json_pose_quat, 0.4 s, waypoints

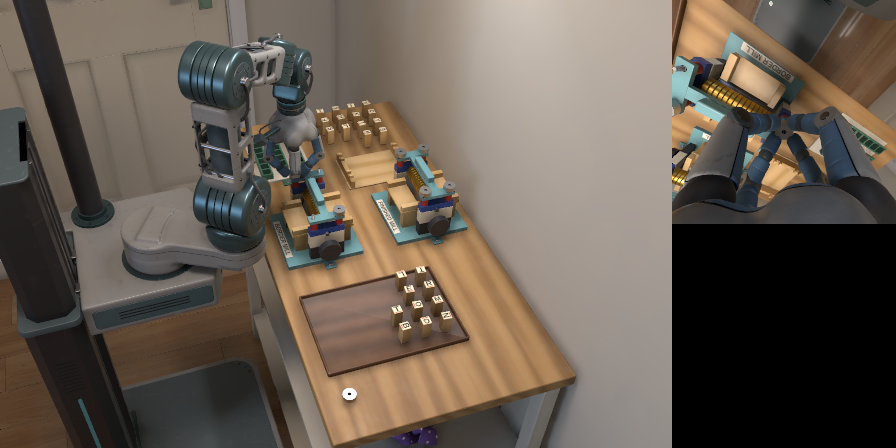R 376 113 141, 0 0 -100, 22 97 0, 19, tips 0 -19 156, 19 0 156, 0 19 156, -19 0 156. Base. Camera 52 -1112 1141, 24 70 -68, 95 -32 0
{"arm": {"position": [0.376, 0.113, 0.141], "rotation": [0.000, -0.112, -0.994, 0.001], "gripper": 0.019, "thumb": [0.000, -0.019, 0.156], "index": [0.019, 0.000, 0.156], "middle": [0.000, 0.019, 0.156], "ring": [-0.019, 0.000, 0.156]}, "base": [0.000, 0.000, 0.000]}

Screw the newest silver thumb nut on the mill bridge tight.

{"arm": {"position": [0.375, 0.111, 0.143], "rotation": [-0.001, -0.546, -0.837, 0.000], "gripper": 0.005, "thumb": [0.000, -0.009, 0.152], "index": [0.004, 0.000, 0.148], "middle": [0.000, 0.004, 0.148], "ring": [-0.003, 0.000, 0.147]}}
